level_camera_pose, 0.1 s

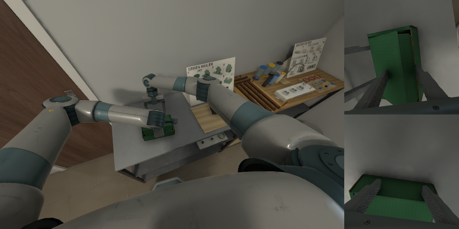R -108 679 467, 8 94 -33, 97 0 24, 100. L -89 636 350, -10 92 37, 22 38 -90, 68. Base. Head -14 54. Camera 736, 0 82 58, 100 0 0
R473670367508594467597500524100 L478659338490592537522538410068 B500500500 E500500

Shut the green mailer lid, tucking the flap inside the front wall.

L478660335496598518523518404067
